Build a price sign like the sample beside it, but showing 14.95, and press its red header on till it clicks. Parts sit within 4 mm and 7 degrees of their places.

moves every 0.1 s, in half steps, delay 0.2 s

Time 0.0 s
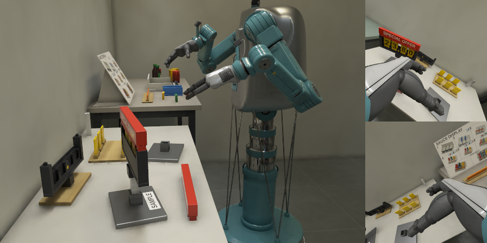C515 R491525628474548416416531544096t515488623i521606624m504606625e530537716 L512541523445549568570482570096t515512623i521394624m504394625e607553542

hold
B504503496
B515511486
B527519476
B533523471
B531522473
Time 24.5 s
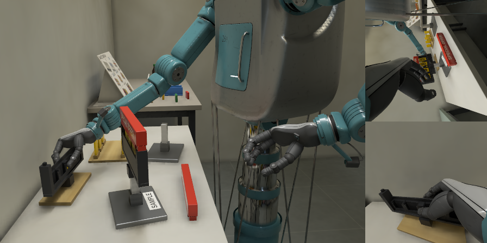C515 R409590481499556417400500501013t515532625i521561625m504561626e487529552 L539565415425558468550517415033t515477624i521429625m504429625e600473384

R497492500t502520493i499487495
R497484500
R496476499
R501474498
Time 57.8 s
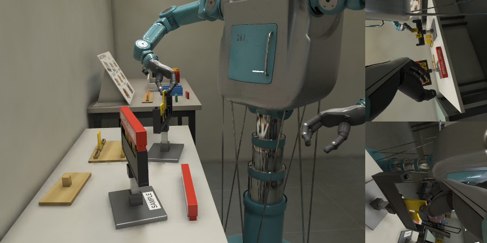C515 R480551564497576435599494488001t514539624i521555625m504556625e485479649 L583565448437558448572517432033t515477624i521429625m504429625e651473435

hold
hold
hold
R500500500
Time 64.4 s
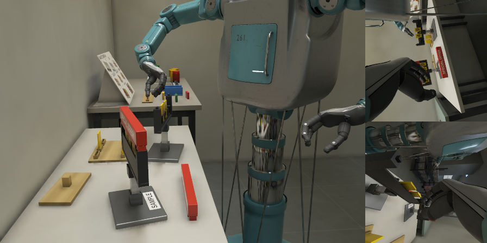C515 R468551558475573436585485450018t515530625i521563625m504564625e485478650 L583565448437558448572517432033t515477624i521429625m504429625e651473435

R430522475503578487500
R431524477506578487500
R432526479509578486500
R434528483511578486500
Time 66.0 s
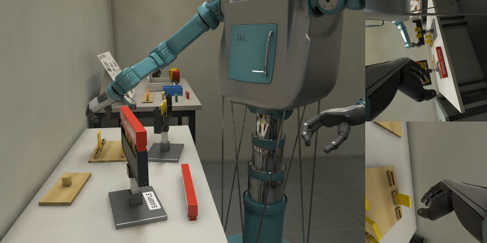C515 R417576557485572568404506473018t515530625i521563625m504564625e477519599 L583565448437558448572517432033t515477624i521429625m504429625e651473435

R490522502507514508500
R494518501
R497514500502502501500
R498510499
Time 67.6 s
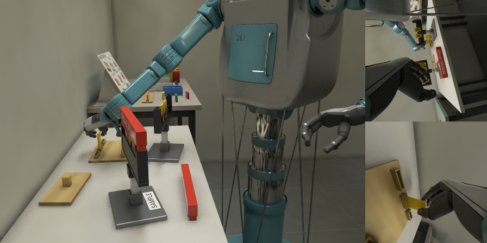C515 R414591559494566575400500492015t515532625i521562625m504562625e483521572 L583565448437558448572517432033t515477624i521429625m504429625e651473435

Rt500506500i500495500m500495500
Rt500506500i500495500m500495500
Rt500501499m500499499
Rt501508497i499497498m500498498
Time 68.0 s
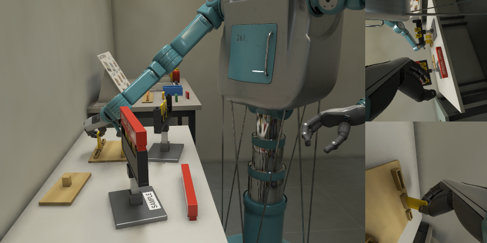C515 R414591559494566575400500491003t515538625i522557626m504556626e483521572 L583565448437558448572517432033t515477624i521429625m504429625e651473435

Rt501513495i499495497m500497498
Rt502517494i499493497m500495498
R500498500t501515495
R500482500i499492497
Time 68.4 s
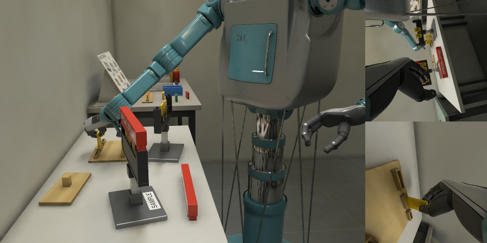C515 R414592559494566575400500491002t515539625i521556625m504556625e483521572 L583565448437558448572517432033t515477624i521429625m504429625e651473435

R501464498501498498500
R505448494503492490500
R513440487506484477500
R522436479507470462500
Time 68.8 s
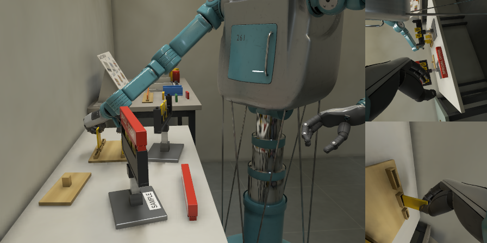C515 R414586558493566575401501490001t515540624i520556625m504556626e482521576 L583565448437558448572517432033t515477624i521429625m504429625e651473435

R531440471506456451500e471476551
R538446469499448448500e473474553
R542450470493446448500e478474552
R545452472485444452500
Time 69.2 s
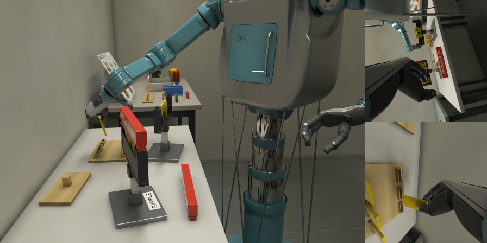C515 R419573554492565576411529466001t515540624i520556625m504556625e476518587 L583565448437558448572517432033t515477624i521429625m504429625e651473435

R548454472477444453500
R551454472470444458500
R553454473463444463500
R554452474458442469500
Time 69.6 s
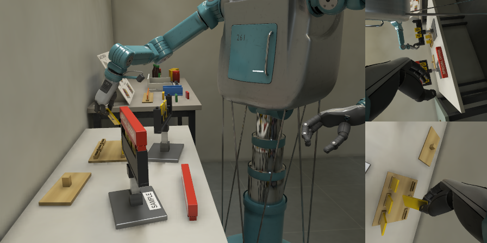C515 R429564547487577562446547430001t515540624i520556625m504556625e473513600 L583565448437558448572517432033t515477624i521429625m504429625e651473435

R556452476455442474500
R556452478451444481500
R556452481449444487500
R557454484449442493500
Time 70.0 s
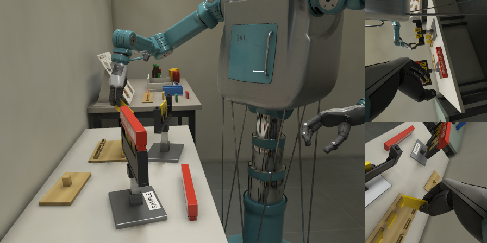C515 R439555541485592535485533407001t515540624i520556625m504556625e473510613 L583565448437558448572517432033t515477624i521429625m504429625e651473435

R555456486450442498500
R553460489449442505500
R552466493451442509500
R554472497455440515500
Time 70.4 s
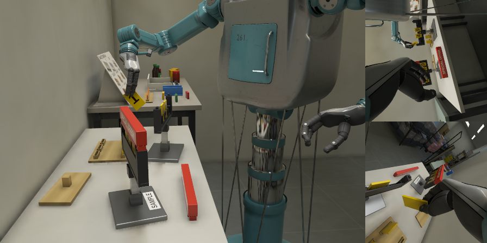C515 R453545536483598488533494406001t515540624i520556625m504556625e478507627 L583565448437558448572517432033t515477624i521429625m504429625e651473435

R552478499458438520500
R551486500461438525500
R550496502466438529500
R549508503469442532500
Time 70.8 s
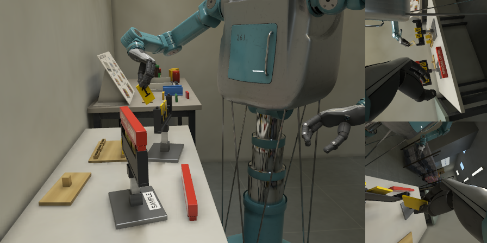C515 R463539534485588454567475430001t515540624i520556625m504556625e483507634 L583565448437558448572517432033t515477624i521429625m504429625e651473435

R543516504475446531500
R534524502482456529500
R524530502488466524500
R514532501493478518500
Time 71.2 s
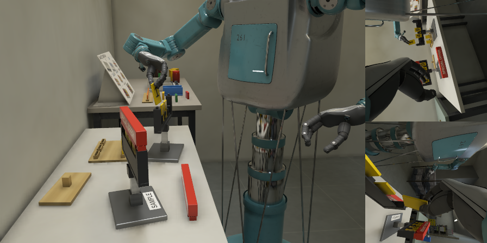C515 R474540534493570429595484475001t515540624i520556625m504556625e486513633 L583565448437558448572517432033t515477624i521429625m504429625e651473435

R507528501497488510500
R504520501
R503512500t500513495i500491497
R500506500500500500500
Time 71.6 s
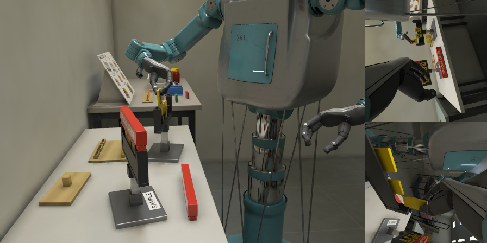C515 R477546534496566425599494489001t515540624i520556625m504556625e487515632 L583565448437558448572517432033t515477624i521429625m504429625e651473435

hold
hold
hold
R498502499500500503500
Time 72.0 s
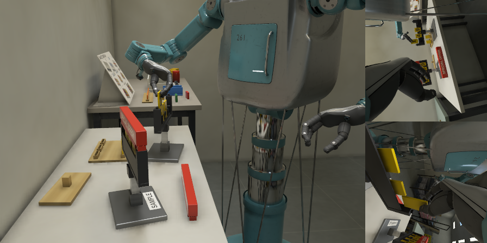C515 R478547534496566425599494489001t514540624i521556625m504556626e488516631 L583565448437558448572517432033t515477624i521429625m504429625e651473435

R496504499498498506500
R496508502498496506500
R497510500499498504500
R500510500
R500510500
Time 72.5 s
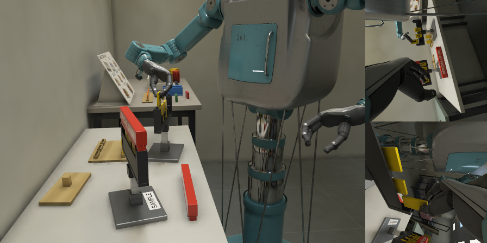C515 R477548534495565425600497491001t514540624i521556625m504556626e488516631 L583565448437558448572517432033t515477624i521429625m504429625e651473435

R500512500
R500512500
R499510502
R497510500
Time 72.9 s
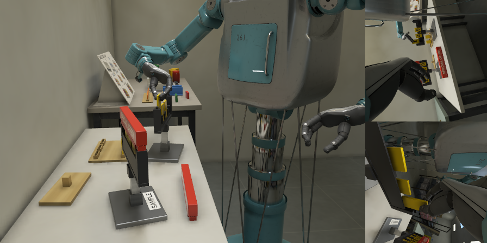C515 R477550534494565424600498491001t514540624i521556625m504556626e488517631 L583565448437558448572517432033t515477624i521429625m504429625e651473435

R500510500
R500510500
R500512500
R500512500
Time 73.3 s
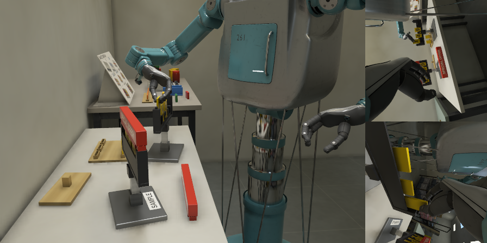C515 R477552534494565424600498491001t514540624i521556625m504556626e489518631 L583565448437558448572517432033t515477624i521429625m504429625e651473435

R503510500
R503510500
R500510500
R500510500
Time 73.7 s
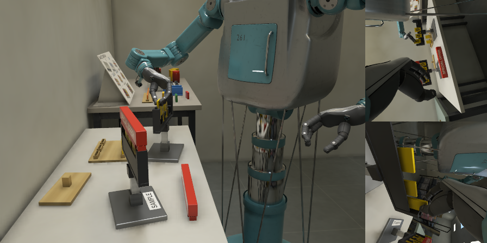C515 R477554534494565424600498491001t514540624i521556625m504556626e490519630 L583565448437558448572517432033t515477624i521429625m504429625e651473435

R500510500
R500512500
R500510500
R500510500
